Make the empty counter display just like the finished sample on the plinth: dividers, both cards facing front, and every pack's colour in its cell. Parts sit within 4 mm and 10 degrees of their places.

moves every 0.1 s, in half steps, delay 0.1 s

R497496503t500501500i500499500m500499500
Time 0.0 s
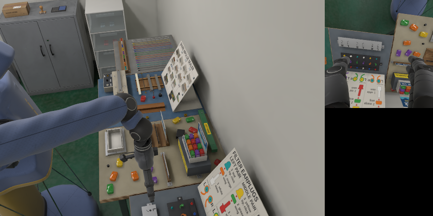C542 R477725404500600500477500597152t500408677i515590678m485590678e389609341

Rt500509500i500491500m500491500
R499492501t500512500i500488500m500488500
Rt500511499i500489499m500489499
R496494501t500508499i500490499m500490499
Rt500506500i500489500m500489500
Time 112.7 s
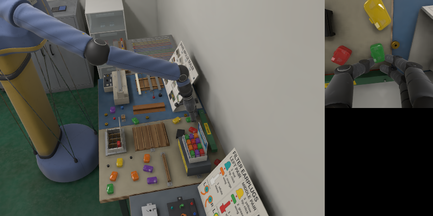C542 R539789551524597510498490599018t500478675i515524678m485513675e418659529

R472432472t500500501i500495499
R460420456m500505502
R445420439i500494499m500502501
R435428432t500504499m500500501e452456409
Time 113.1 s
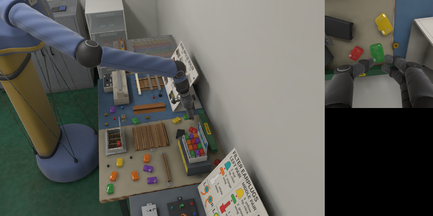C542 R533776544525596510498490600023t500476677i515523678m485519677e412651512

R428438425501502504500m500499500
R424452420503508506500t500504499i500496499
R422464417504522507500t500503499
R419472414505538512500t500502499i500496499m500501500
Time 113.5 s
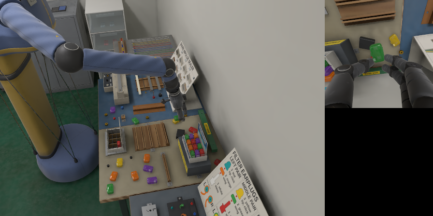C542 R520764530524597509500490600022t500476677i515523679m485519678e398642490

R418480413506558516500
R418486413508572517500t500501499i500497499e454496458
R416494414506580519500m500501500
R416498411503586519500
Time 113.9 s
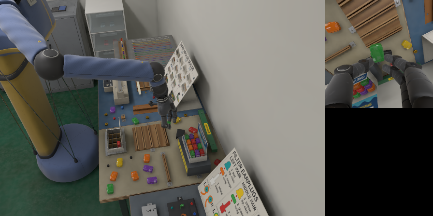C542 R500758508518598505542487590023t500476677i515523679m485520678e384640476

R416504411502588517500t500504499i500495499m500499500
R418508410501588516500t500506498i500494498m500498499
R418514413498586515500m500497499e474508483
R419516414495586513500t500505499
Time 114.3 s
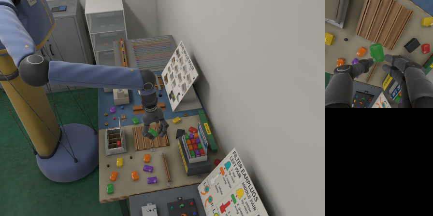C542 R482760487508600499589493545023t500476676i515523679m485520677e373641468

R422518414492586512500m500499500
R422524414491586511500t500504499
R425530415487588509500
R426532416484588506500t500503499i500495498m500501500
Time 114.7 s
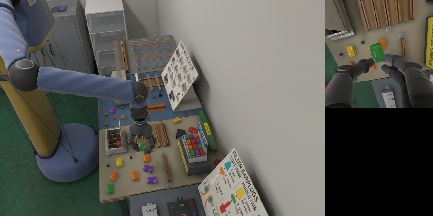C542 R467764470498600494599501488021t500476677i515523678m485518677e365643464

R429536416483586505500t500502500i500496499m500502501e494516500
R433540418481584503500e498520504
R442544425481576503500
R446552432481566503500t500502499
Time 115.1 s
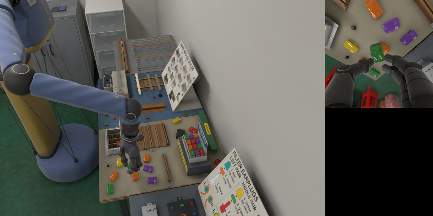C542 R449773448486598488564500423023t500476677i515523678m485519678e361646462

R460548447484548501500i500496499m500501500
R472542463489528499500t500501499i500497499
R484530479494512500500
R492518494497504500500
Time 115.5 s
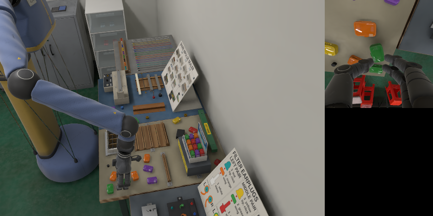C542 R441784436480597485533492406023t500476677i515523678m485520678e362653465

R494508500t500504499i500495499m500499500
R497504503
hold
R499496501
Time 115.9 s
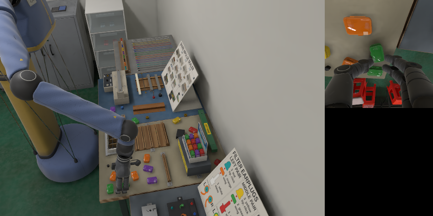C542 R439789434479596484529491405023t500476677i515523679m485520678e362655466

hold
hold
Rt500502500i500497499
Rt500501500i500499500
Rt500499500i500501500m500501500
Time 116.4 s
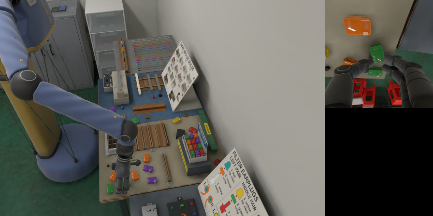C542 R439789434479596484529491405023t500476677i515523679m485519678e362655466

Rt500498500i500502500m500503500
R497496503t500496500i500503500m500504500
Rt500495500i500504500m500505500
Rt500494499i500504499m500506500
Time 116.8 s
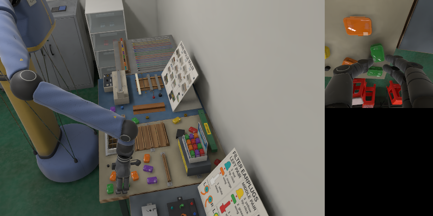C542 R439789434479596484529491405027t500474677i515525679m485522678e362655466

Rt500494499m500505500
Rt500496500m500504500
Rt500501500
hold
hold
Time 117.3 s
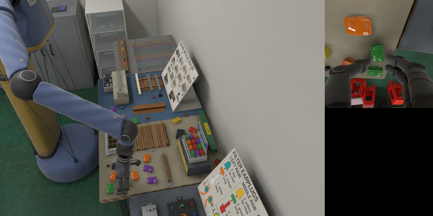C542 R439789434479596484529491405038t500468676i515529678m485528678e362655466

R497494503
R497492503
R499490501
R500482503501498499500
R501474504501492499500
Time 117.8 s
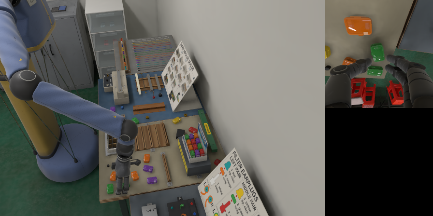C542 R439788434479596484530491405037t500470676i515529678m485529678e362654465

R505468509504482499500
R515464516510468499500
R526466520514456498500
R532474523516448496500
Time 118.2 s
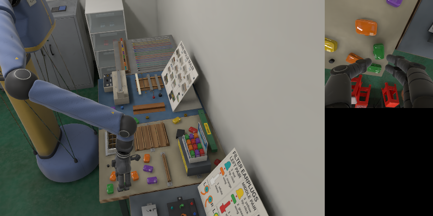C542 R442782436482597485543494410037t500470676i515529678m485529678e360651463

R530484524514450495500e510490502
R526492520512458495500
R518496514507472496500
R505498509504486499500
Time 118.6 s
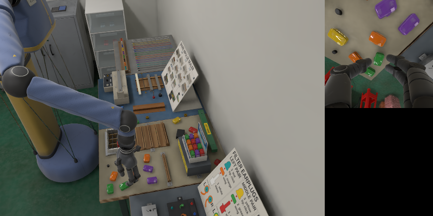C542 R449779440490599490572501431037t500470676i515529678m485529678e360647462

R501498504
hold
hold
hold
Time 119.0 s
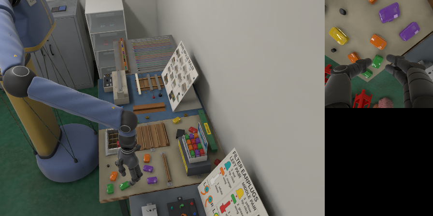C542 R450779441491599491577502436037t500470676i515529678m485529678e360648462

hold
R497506500500502500500
R497520500499506499500
R497530500499506499500
R497532497499504501500
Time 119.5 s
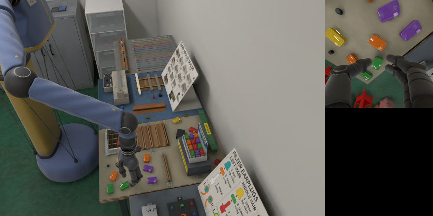C542 R450783441491599491575501434037t500470676i515529678m485529678e361649463

R497526500
R497516503499502499500
R496504501
hold
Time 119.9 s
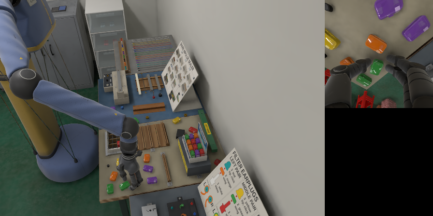C542 R450789440490599491574501432037t500470676i515529678m485529678e363653465

hold
hold
Rt500503500i500496500m500496500
Rt500504500
Ri500496500m500496500
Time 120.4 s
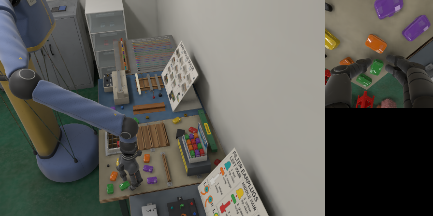C542 R450789440490599491574501432034t500471676i515527678m485527678e362653465

Rt500504500i500496500m500496500
Rt500504500i500496500m500496500
Rt500501500i500499500m500499500
Rt500508497i500494498m500493498
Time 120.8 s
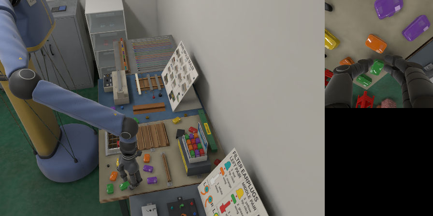C542 R450789440490599491574501432025t500475676i515523678m485523678e362653465

Rt500515494i500489496m500488496
hold
R498494504t500512496i500493498m500486496
R498488504501500499500t500509498i500498500
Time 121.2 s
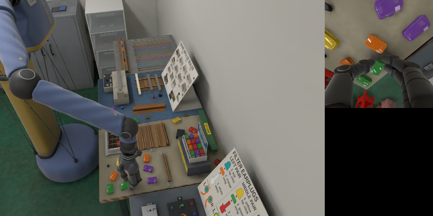C542 R450789440490599491574501432017t500479674i515513674m485524678e362653465

R494476508502500493500t500508498i500500501m500487496
R488464514502502485500t500506498i500502501m500488496
R481454523504502475500t500504499i500503501m500490497
R476446533504502466500t500501500i500505502m500492498e382466442
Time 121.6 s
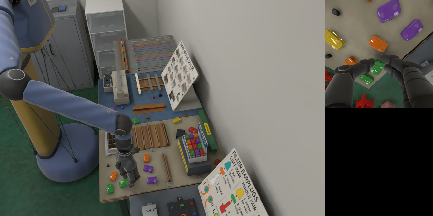C542 R449783442498600492573496432017t500479675i515513675m485525678e355649460

R471444543506504462500t500501500i500505502m500493498
R469448552510504458500t500501500i500504501
R468454559511504455500t500501500m500494499
R462460565511502452500i500502500
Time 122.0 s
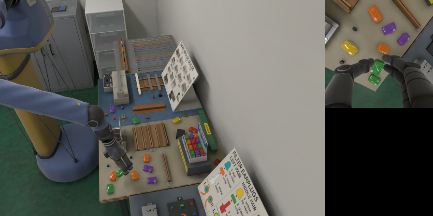C542 R444773451522597494568480430021t500477676i515518677m485524678e328639448

R460466572512502451500m500495498
R458472573513502452500
R458480573513502452500t500502499
R460486572512502454500t500503499
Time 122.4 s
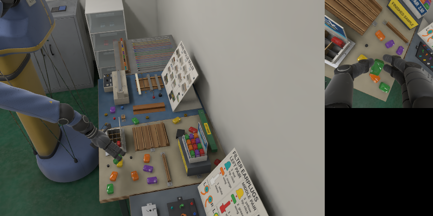C542 R436765468557582501555462426023t500476677i515519677m485523678e307625443

R461490573513500455500t500504498i500499500m500495499
R463494572513500455500t500506498i500498500m500494499
R464500573513500455500t500506498i500497499m500493498
R465504575512500454500t500506498
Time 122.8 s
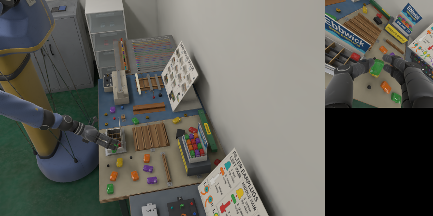C542 R430763481577564505543455422022t500477676i515519677m485523678e302623443

R468508578512500451500m500492498
R471516581514500450500t500505499
R477520575512500457500i500500501e533628530
R486518562510500466500t500504499
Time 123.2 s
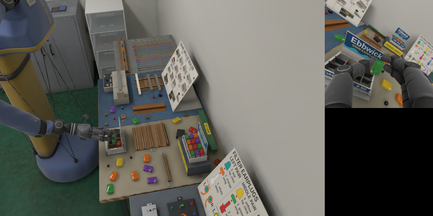C542 R423765500594531511526452416020t500477676i515517676m485523678e306642445

R494512544505500476500i500501501m500494498
R496510528502500487500t500503499i500502500m500495498
R498504515t500502499
R497500506500502497500t500501500m500496499
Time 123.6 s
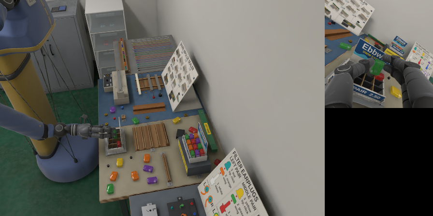C542 R422768508598518512520452415021t500477676i515518677m485523678e310658450

Rm500495499
Rt500505499i500499500m500494499
hold
R503502503
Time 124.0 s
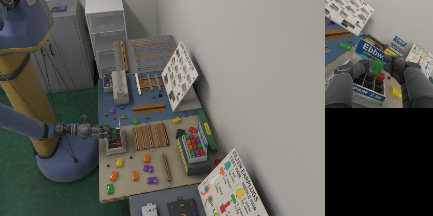C542 R422768508598517511518452414022t500476677i515518677m485523678e310660451

R508510503t500503499i500500501
R513514502t500502499i500501500m500495498
R513514502i500502501m500496499
R510512502t500501499
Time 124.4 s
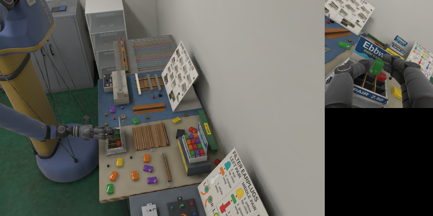C542 R425771508598517511518452414022t500476677i515518677m485523678e311662452

R507510502
R504508504
R507506507t500504499i500499499m500495498
R504504507t500505499
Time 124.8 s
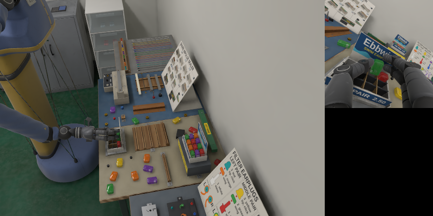C542 R427774508598517511518452414023t500475676i515520678m485523678e312665453

R498502507
R494502503507500499500t500505499i500499500m500494499
R496504496517500501500t500504499
R498504489523500501500m500494499
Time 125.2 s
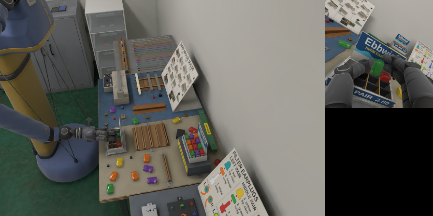C542 R427775509598517512518455412021t500477676i515518677m485523678e312667454

R498504489524500500500t500502499i500501500m500495498
R498502491516500499500
Rt500501500m500496499
Rt500503499m500496499
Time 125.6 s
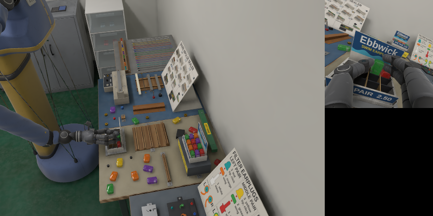C542 R427776506598515514518468407022t500476677i515519677m485523678e312668454

R497496503500500500500t500504499i500499500m500495499
hold
hold
Rt500501499i500501500m500498499
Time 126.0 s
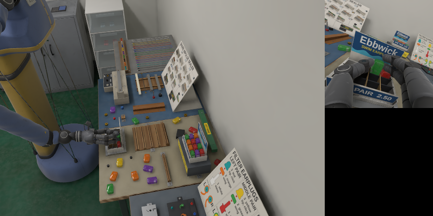C542 R427776506598515514519468407022t500476677i515518677m485523678e312667454

R500496503t500499500m500501500
Rt500498500i500503500m500502500
Rt500497500i500504500m500503500
Rt500495500i500505500m500504500
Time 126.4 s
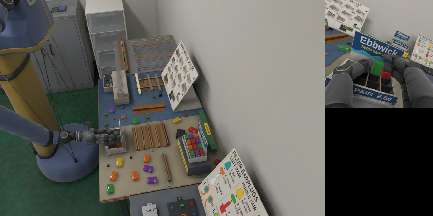C542 R427776506598515514518468407025t500475677i515520677m485525679e312667454

Ri500507501m500504500
hold
Ri500504501
R496494501
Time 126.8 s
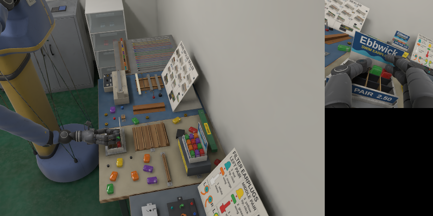C542 R427776506598515514518468407035t500470677i515526678m485529679e312667454

R496492501
R493484501496498498500i500501500
R489476502489494497500
R486466502475486496500
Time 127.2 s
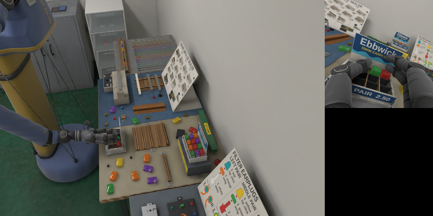C542 R426774506598515515519466408036t500470677i515528678m485529679e311666453

R486458505462476494500
R485454513448468491500
R485454519438462486500e498436480
R483458526437458482500
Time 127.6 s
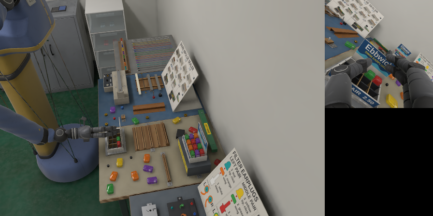C542 R423766508595517528532437429036t500470677i515529678m485529679e309656449

R486462532439456480500
R484468542440454476500
R485474546440452473500
R485482552445452472500
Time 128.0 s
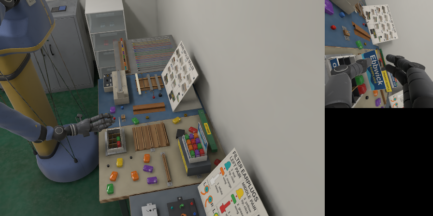C542 R420759517585520549534408478036t500470677i515529678m485529679e308643446

R486486556448450469500
R486492559449450468500
R487498563451450467500
R488504567453448464500
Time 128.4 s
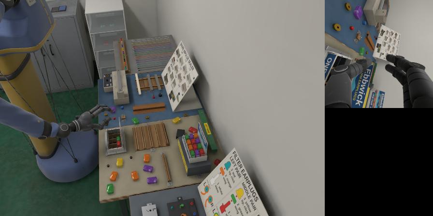C542 R417757529569525568510404526036t500470677i515529678m485529679e308638445

R490506569455448465500
R491510570455448465500
R493514572456446467500
R493516572456446470500e542508508
